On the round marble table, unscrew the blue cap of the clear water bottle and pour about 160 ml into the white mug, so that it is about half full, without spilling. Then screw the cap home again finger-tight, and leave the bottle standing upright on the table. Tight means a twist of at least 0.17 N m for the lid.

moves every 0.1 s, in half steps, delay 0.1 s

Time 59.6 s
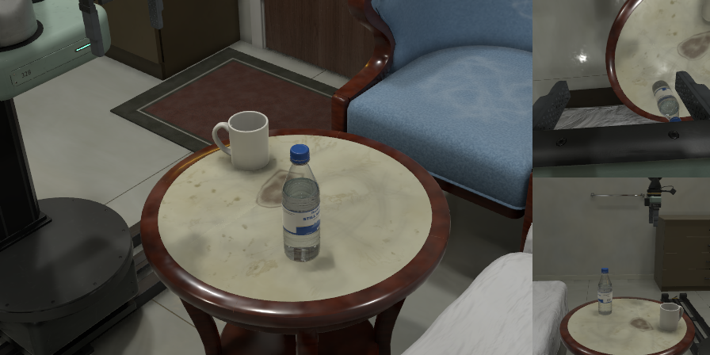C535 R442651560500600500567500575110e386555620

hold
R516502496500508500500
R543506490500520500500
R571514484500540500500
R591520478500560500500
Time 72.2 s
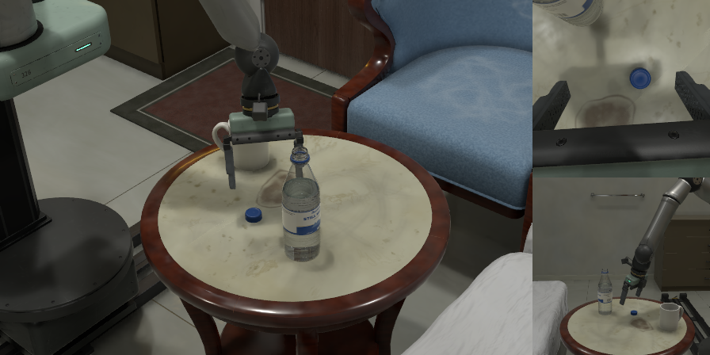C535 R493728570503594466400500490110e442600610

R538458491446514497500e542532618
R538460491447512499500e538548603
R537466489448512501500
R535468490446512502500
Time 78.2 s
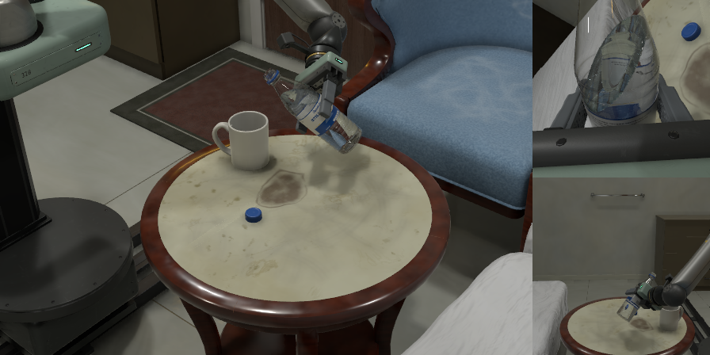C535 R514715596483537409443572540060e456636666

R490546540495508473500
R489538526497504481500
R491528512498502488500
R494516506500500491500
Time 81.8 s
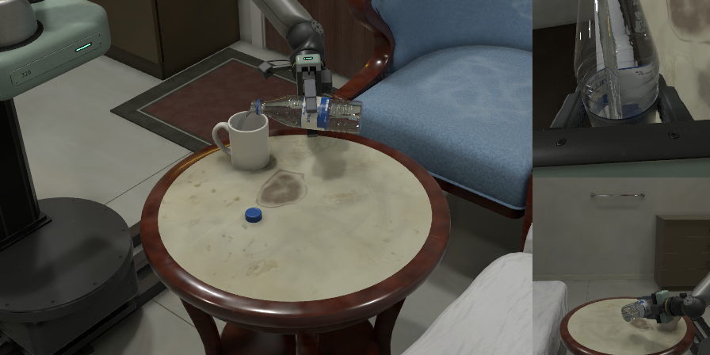C535 R515720605501531405503595531060e450642683

R500496500501500497500
R500496500500500496500
R500496500
R500496500499500498500
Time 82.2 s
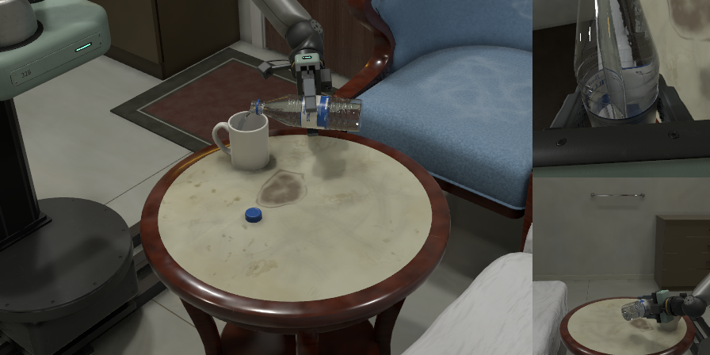C535 R515720605502531405505595531060e450641684

R500494500498500496500
hold
R498496501501500497500
R498498501
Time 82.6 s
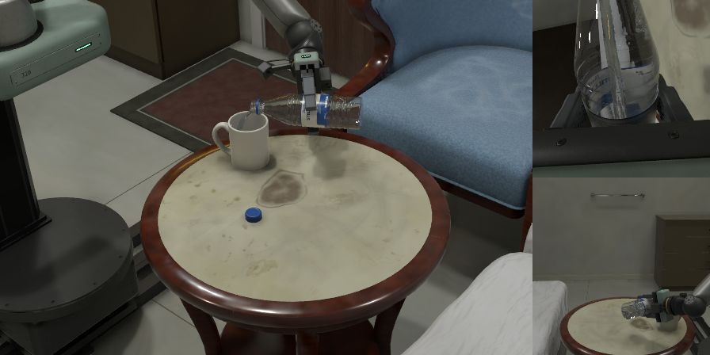C535 R515719605502530405506595530060e450641684

R500508500502500508500
R500522500503500521500
R497528499506500531500
R496528502507500535500
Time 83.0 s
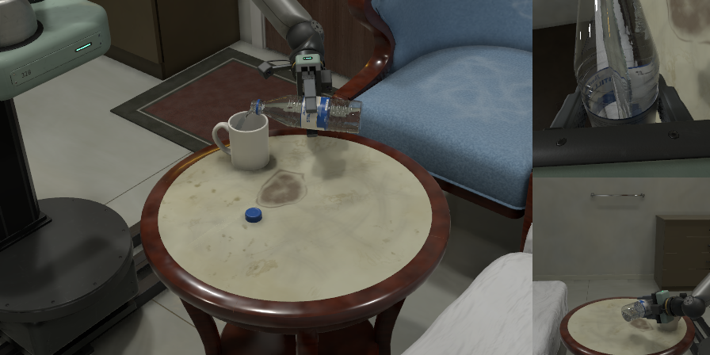C535 R514721605500531405500595531060e451642682

R494520501508500536500
R490512503507500537500
R489506501507500533500
R489506501504500525500
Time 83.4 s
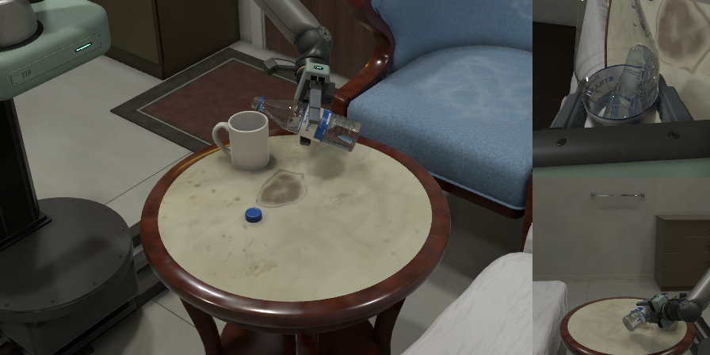C535 R513726605491535407473589537060e453644676

R494502501502500512500
hold
hold
hold
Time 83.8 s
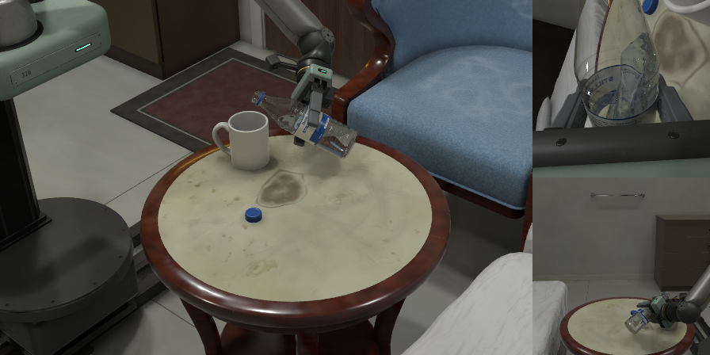C535 R511727605486536408463584539060e454644673

hold
hold
hold
R504482495501500506500
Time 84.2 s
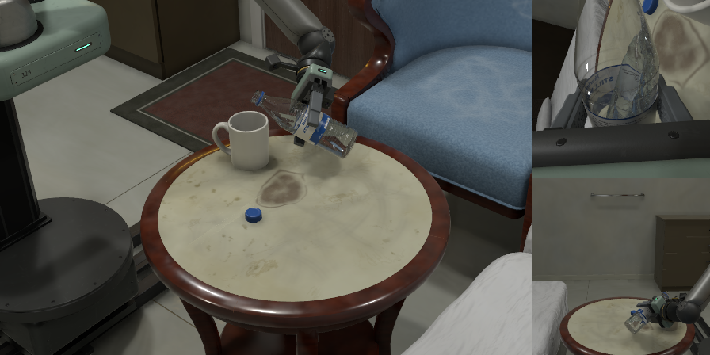C535 R511727605486536408463584539060e454644673

R509466488503498514500
R512454473504496520500
R511450458504492528500
R509448445506492531500
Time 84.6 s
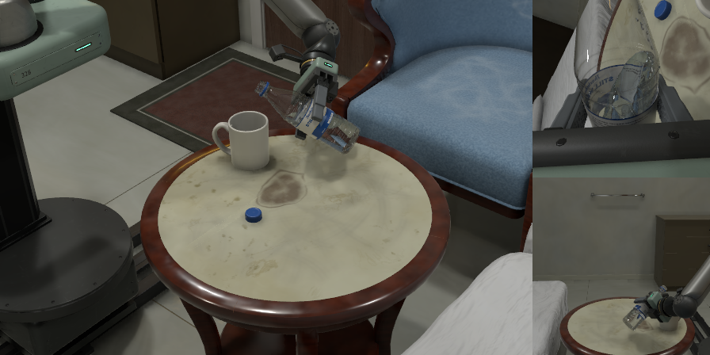C535 R513721602484537408454579540060e455640670

R505454438504490532500
R501458431502490533500
R498464428502490533500
R497470427502490533500
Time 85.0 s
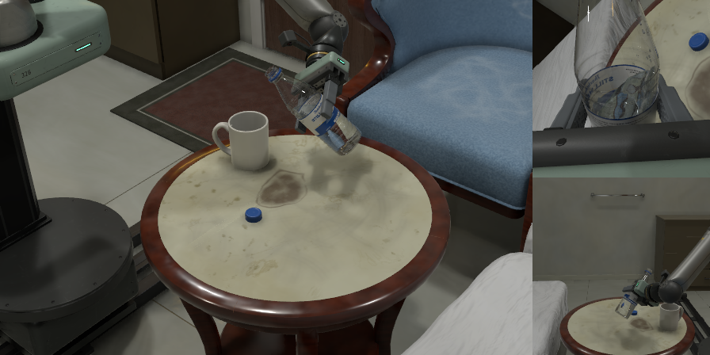C535 R514710589481535408433564538060e457633662

R495476428502490533500
R494482426502488533500
R490488423500488534500
R489494422499490532500
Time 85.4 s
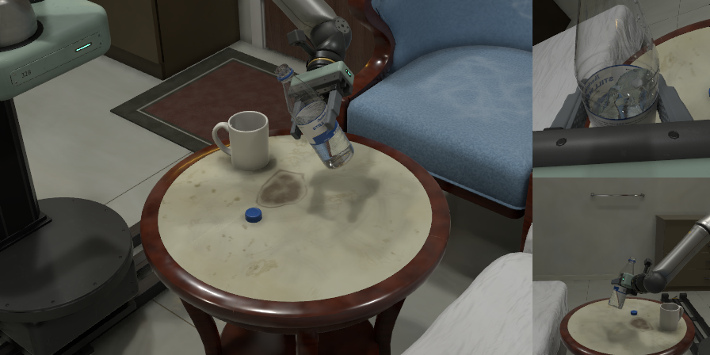C535 R513705573480532408416543533060e458631653

R487502423499488532500
R486512424498488533500
R484524424498488533500
R485536431497490529500
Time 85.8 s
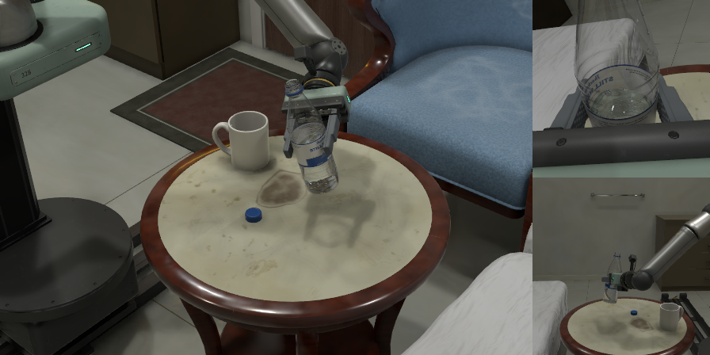C535 R510706555480526406405520525060e459634644

R485544440497490524500
R490552456498490517500
R492552468499494510500
R497548481499496503500
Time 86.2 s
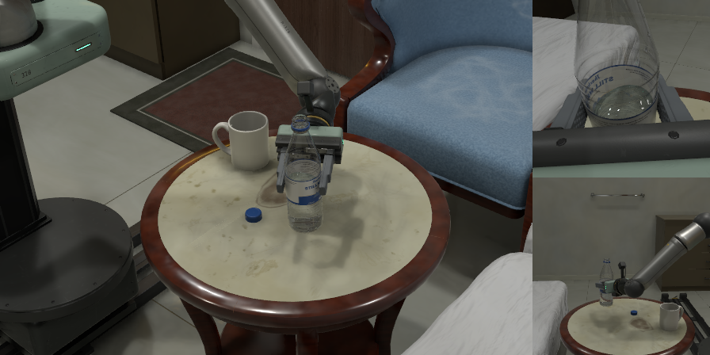C535 R507716542482521404402502518060e459645636

R496544489
R497534495500498500500
R499526498501498502535
R500512500
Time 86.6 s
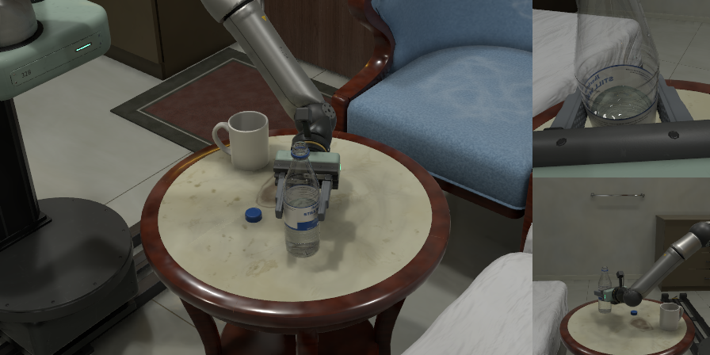C535 R506725539484520403401500516060e459653633

hold
hold
hold
hold
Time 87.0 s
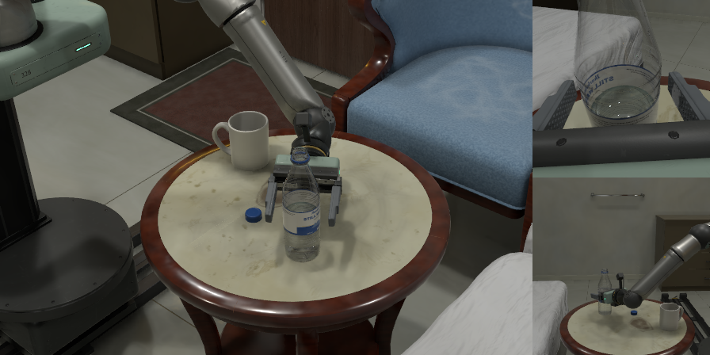C535 R506727539485521403401500516095e459655633

R503498523500500500515
R508492548
R511480574504500498500
R508474587510498497500
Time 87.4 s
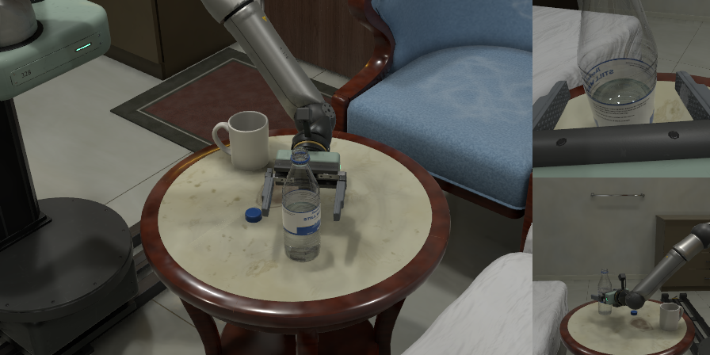C535 R507726544485521403401500516110e459653636

R503472589526494497500
R496478580541490496500
R488482561547490495500
R482492546551488497500
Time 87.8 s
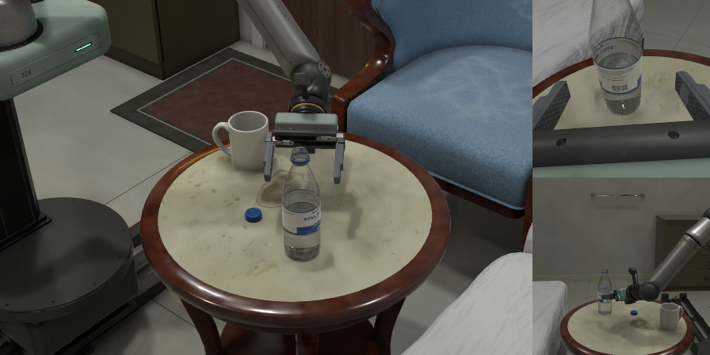C535 R508721562490538408401500511110e459633647

R476498531551488497500
R472500524551488497500
R468506517550488500500
R465512510551488502500
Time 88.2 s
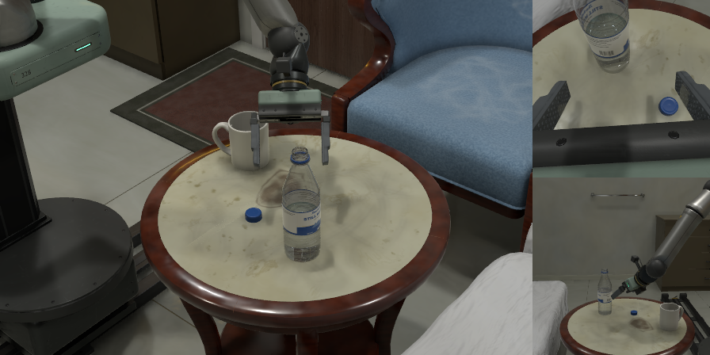C535 R503720571499570428400500501110e452609640

R462518505552488504500
R459522500552488504460
R457530496550488505460
R457536492549488505460
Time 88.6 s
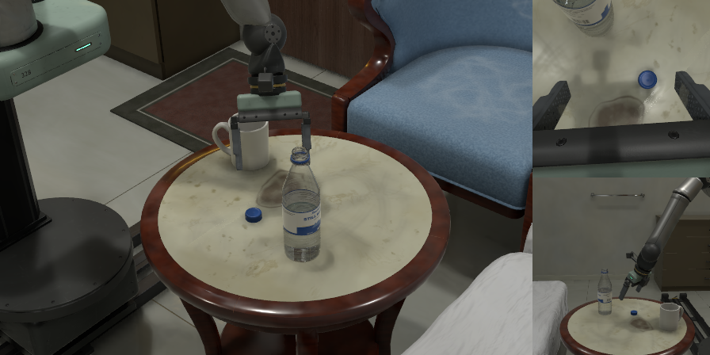C535 R494723573503591459400499492095e442597616

R463540491544490506500
R471542493539492504500
R482540496530494504500
R489534497520496503500
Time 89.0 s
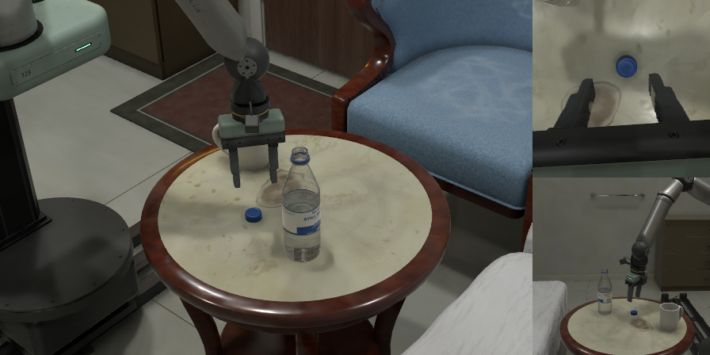C535 R487731572501600490401500483055e431602589

R495520498510498501500
hold
R500500500502500499500
hold
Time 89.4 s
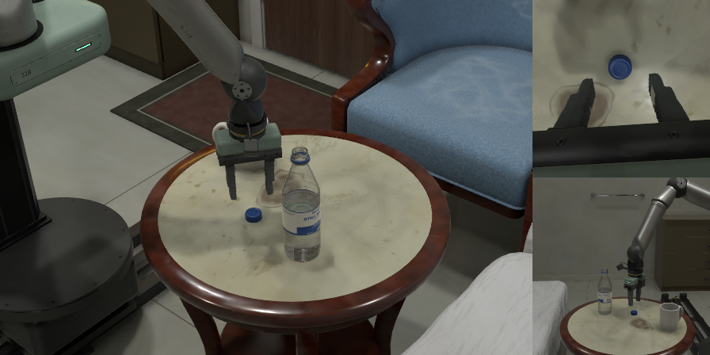C535 R485736571500600500402500481055e428608582

hold
R503510501500500500492
R502522499
R502534499
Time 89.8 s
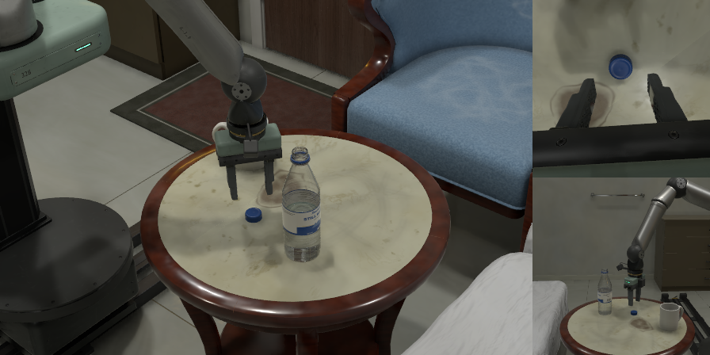C535 R485737572500600500402500481047e428608581

R502538499
R500538500
R500532500
R500524500
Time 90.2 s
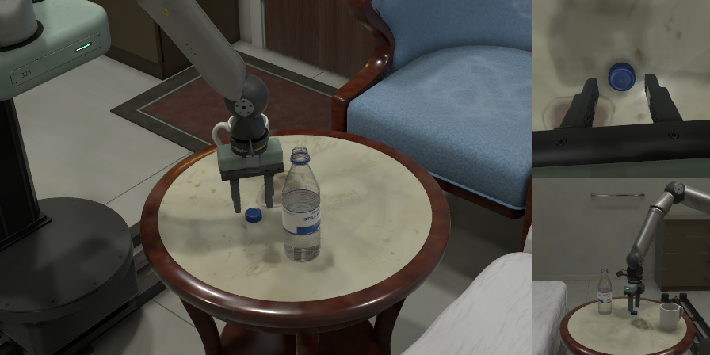C535 R486745572500600500402500481047e431615581

R500516500500500500460
R500508500500500500460
R500504500500500500460
R500500500500500500490
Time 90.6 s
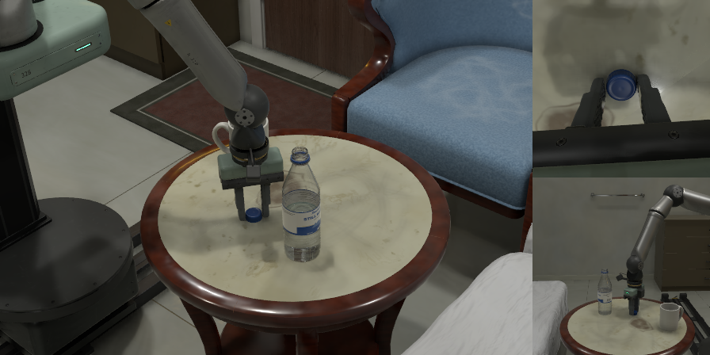C535 R486748572500600500402500482030e432618581

R500500500500500500490
R500500500500500500490
hold
hold
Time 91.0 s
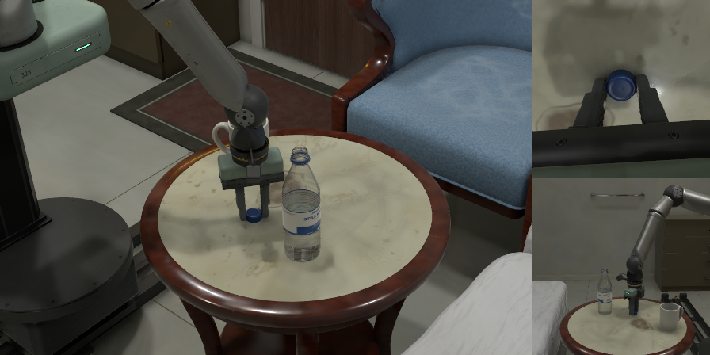C535 R486748572500600500402500482030e432618581

hold
hold
R500478500
R500452500
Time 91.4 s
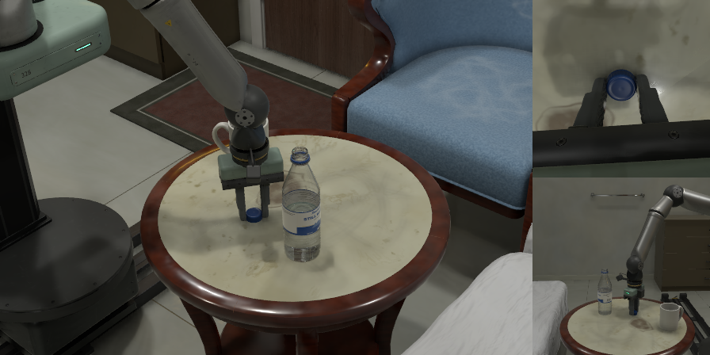C535 R486748572500600500402500482030e432618581

R500426500
R501408497500498500500
R504394495500494500500
R507390492501490502500
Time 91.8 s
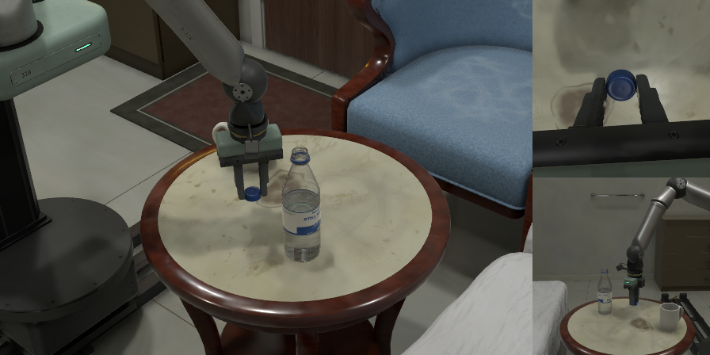C535 R486733571501600500402501481030e427606582

R509390488501486502500
R515390482500482500500
R524394473500480500500
R532402462501478502500
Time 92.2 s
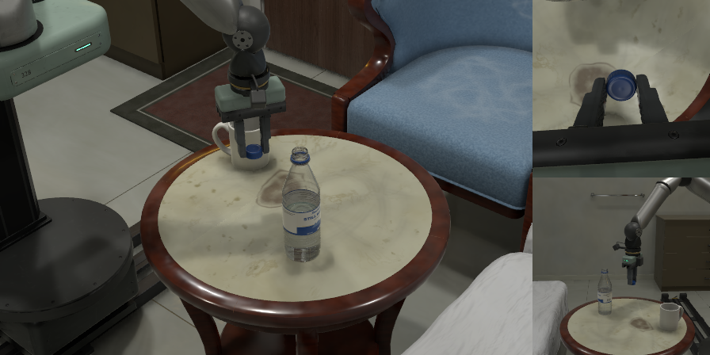C535 R488709569500600500404500471030e419594583

R545418448501476502500
R554436436500478500500
R557462433500484500500
R553484439500488500500
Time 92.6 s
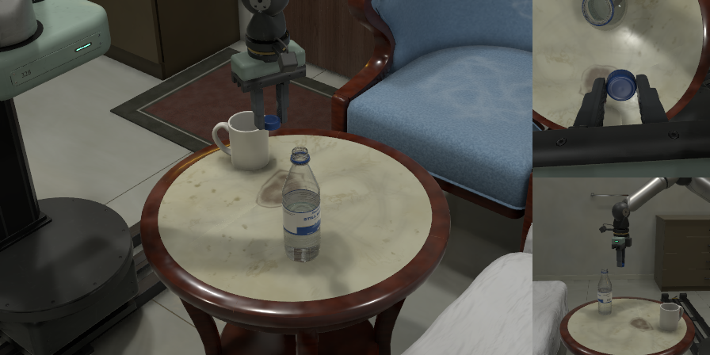C535 R497690558500600500411500455030e418595581

R542498452499492498500
R529502466497496499500
R515502481
hold
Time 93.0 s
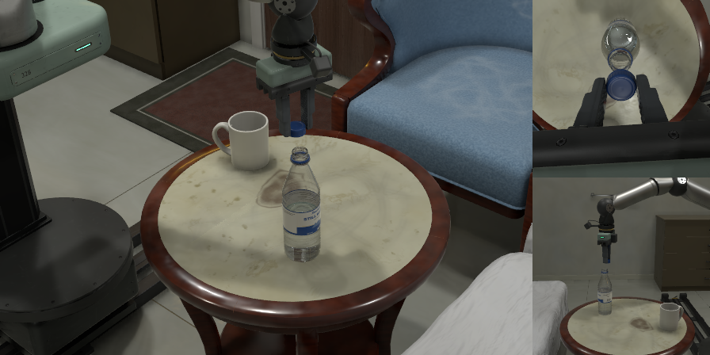C535 R506688547500600500414500449030e425607580

hold
R500510500
R500522500
R500532500
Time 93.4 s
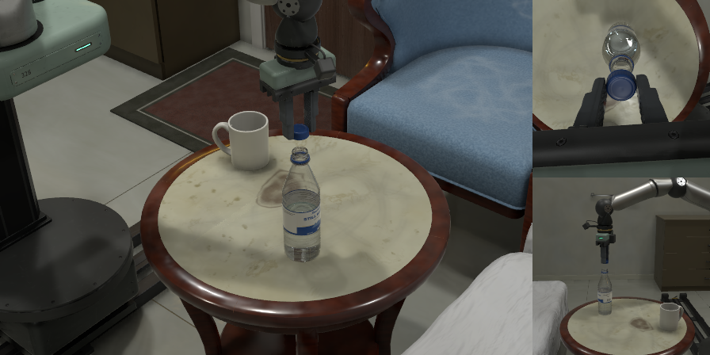C535 R507689546500600500414500449030e426608580

R500532500
R500528500
R499520498
R499510498
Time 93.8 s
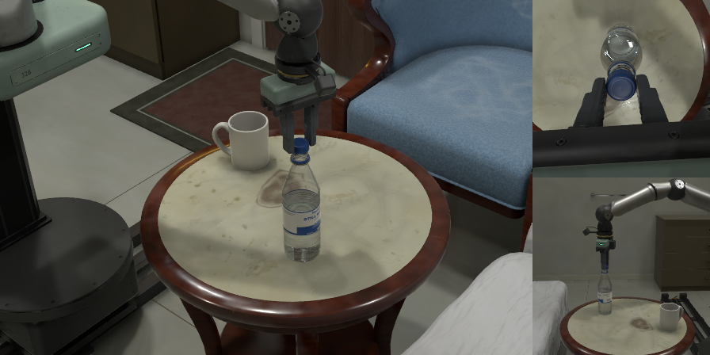C535 R507695546500600500414500449030e427611579

hold
hold
R500502500
R500494500
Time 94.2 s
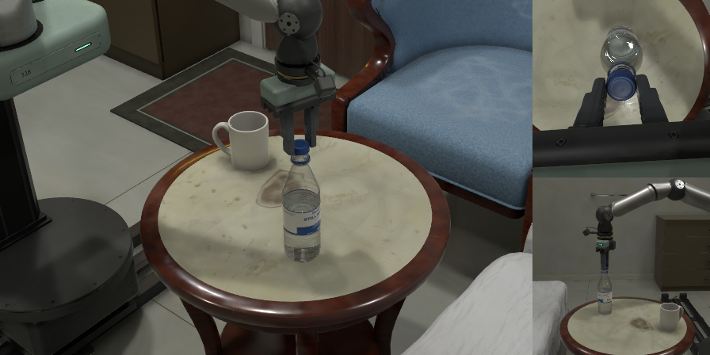C535 R507695546500600499414500449030e427611579

R499492498
hold
R501504497
R501508497
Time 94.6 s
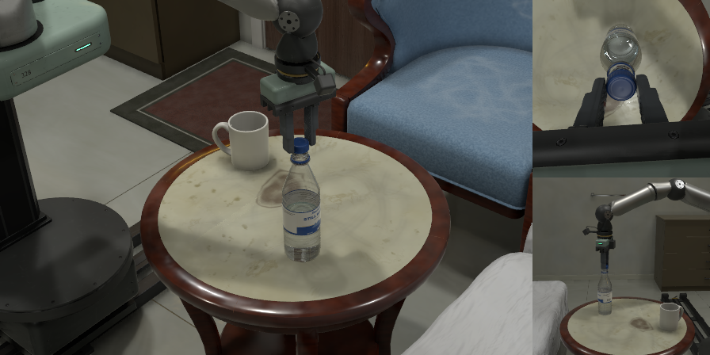C535 R507694546500600500414500449030e427610579

R500510500
R500510500
hold
hold
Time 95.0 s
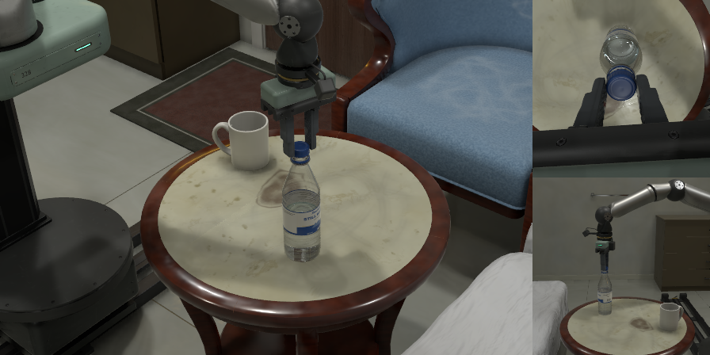C535 R507696546500600500414500449030e427612579

hold
R499504503
R499510503500504500500
R498512501500522500500
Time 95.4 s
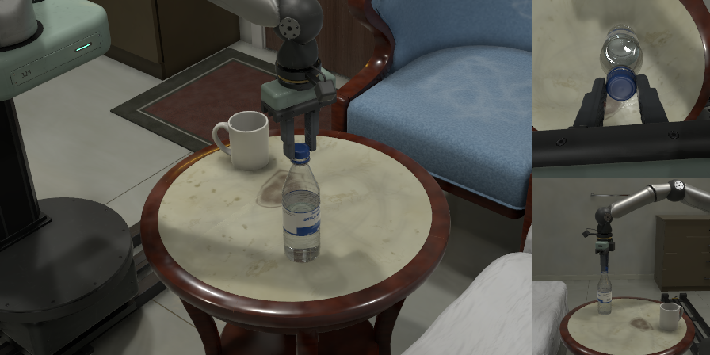C535 R507697546500600500414500449030e427612579

R499516503502546499500
R499516503502576499500
R501516502501598502500
R502516504501608502500
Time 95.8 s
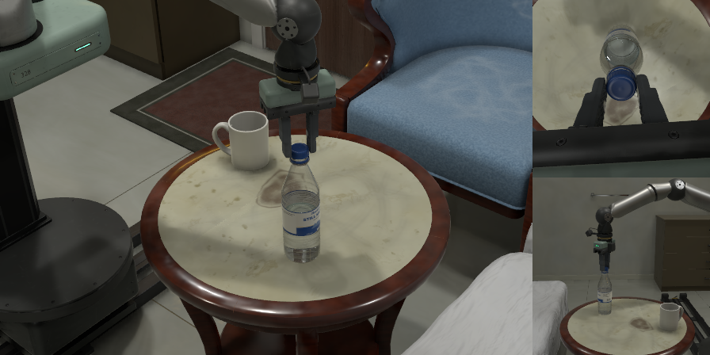C535 R507697546501600500402501481030e428611580

R500516504500610500500
R499516503500610500500
R501516502503610501500
R501516502503610501500
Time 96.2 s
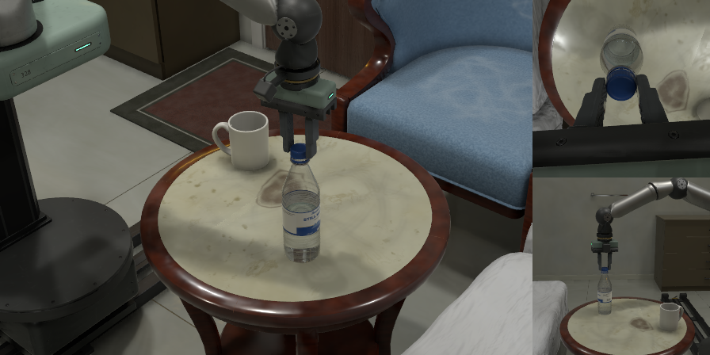C535 R507697546500600499419501559030e431609584

R501516502500610500500
R502516504500610500500
R499516503502610499500
R499516503502608499500
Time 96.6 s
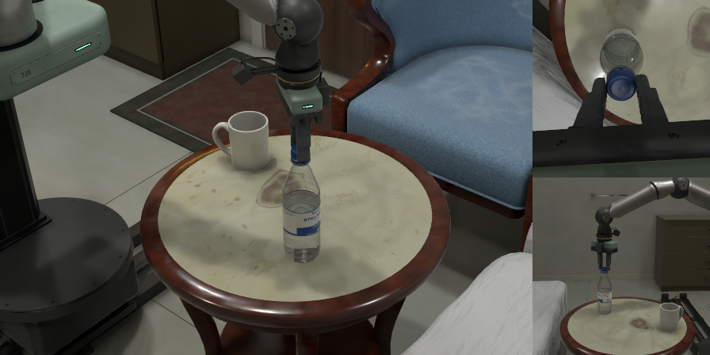C535 R507697545500600499489501599030e434608588

R501516502503608501500
R501516502503610501500
R499516503502610499500
R499516503500610500500
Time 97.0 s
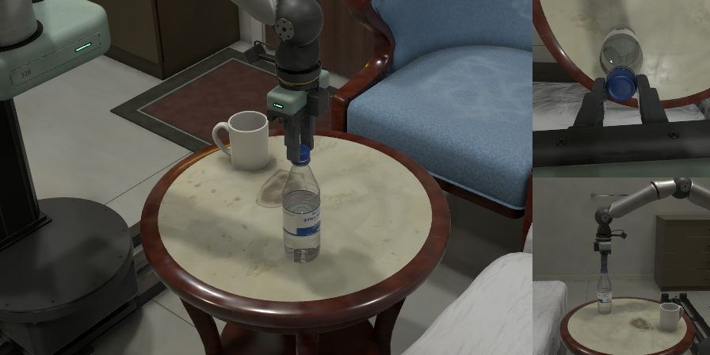C535 R507697545500600500565500576030e436608592

R501516502503610501500
R499518503502610499500
R497520504502610499500
R497524504502610499500
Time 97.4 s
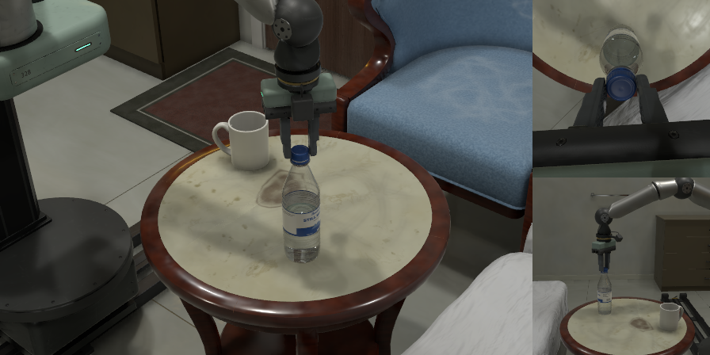C535 R507697545500600499600500503030e439608596

R497528504502610499500
R497532504502606499500
R497536504503602501500
R496538505501596502500
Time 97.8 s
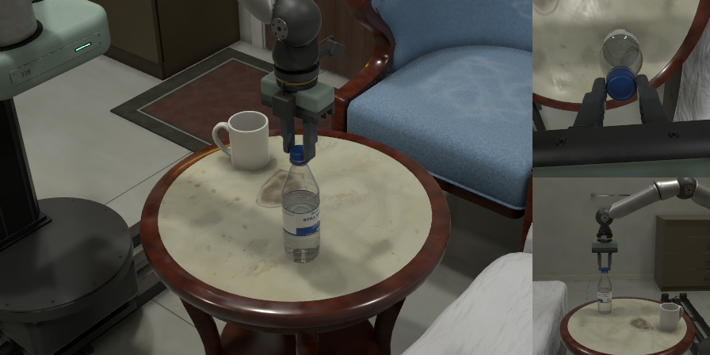C535 R507698545501600499571499430030e441608600

R496538505501586502500
R496538505501574502500
R497538504501562502500
R497538504503550501500
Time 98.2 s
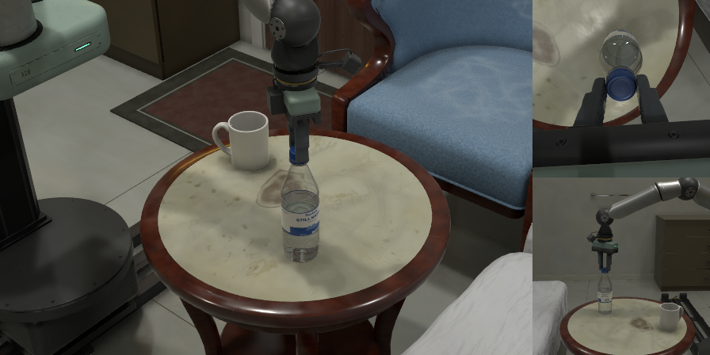C535 R507698545501600499515499401030e443609603

R497538504503538501500
R496538505502530504500
R496538505502522504500
R496538505504514503500
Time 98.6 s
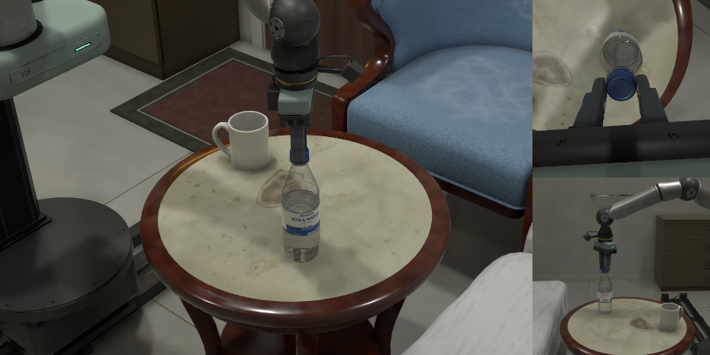C535 R507698545501600499486499401030e444610604

hold
hold
R497528504
R496520502
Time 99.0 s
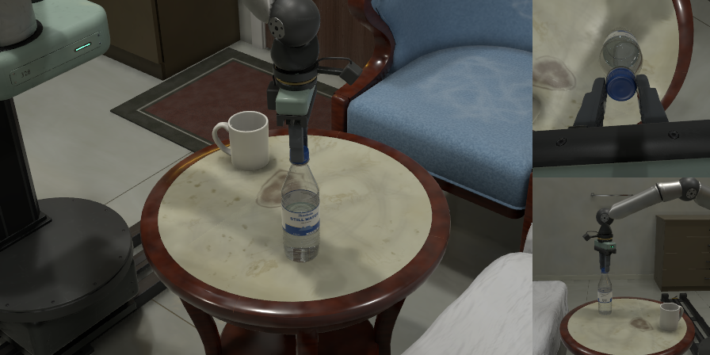C535 R507698545501600499481499402030e444610605

R498510501
R498502501501502502540
R498500501
R501500502501500502500
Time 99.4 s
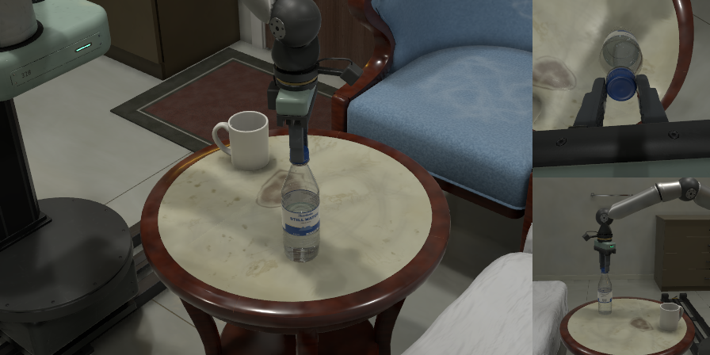C535 R507698545501600499481500402038e444610605

hold
R500498500500500500540
R498480501
R500458500
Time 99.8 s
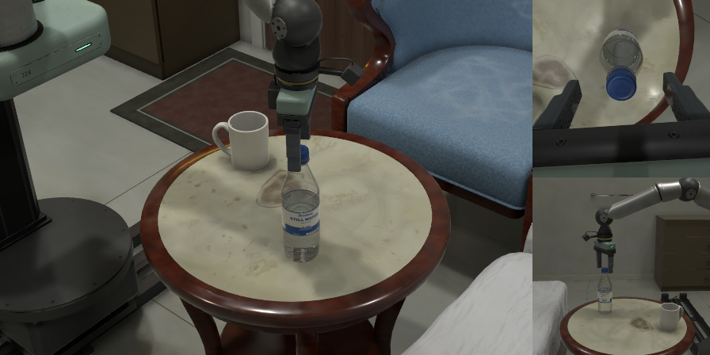C535 R507697545500600500481500402100e444610605

R500432500
R500416500
R500414500
R500428500
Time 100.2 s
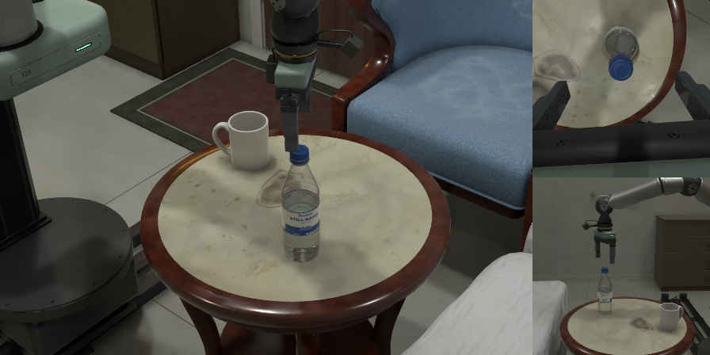C535 R507684546501600500480500402110e442604606

R500446500
R500464500
R500482500
hold
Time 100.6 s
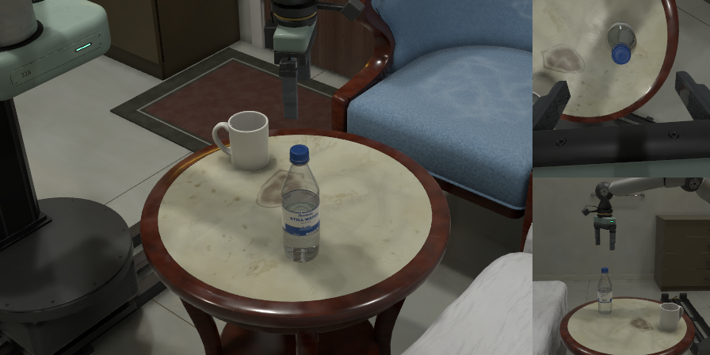C535 R507671546500600500481500402110e440600606

R500500500
hold
hold
hold
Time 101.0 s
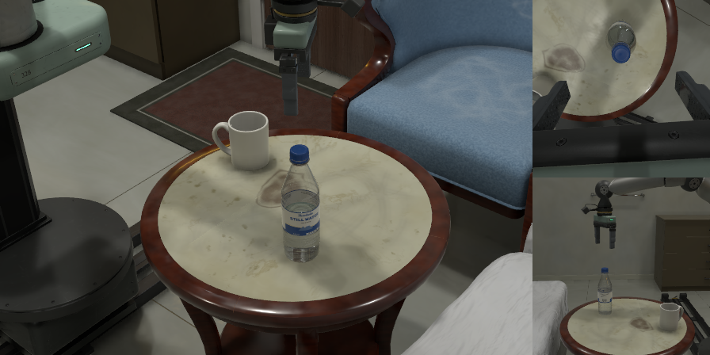C535 R507670546500600500481500402110e440600606

hold
hold
hold
hold
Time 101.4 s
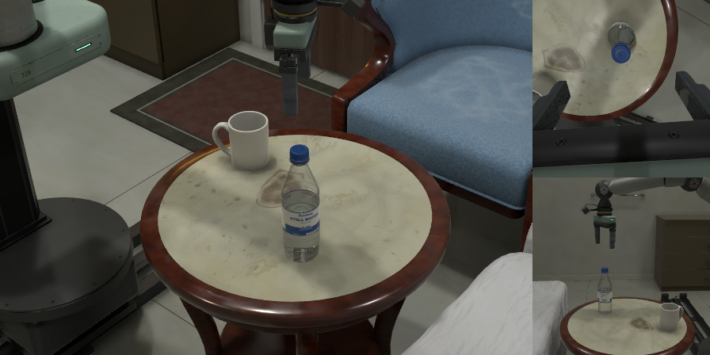C535 R507670546500600500481500402110e440600606

hold
hold
hold
hold
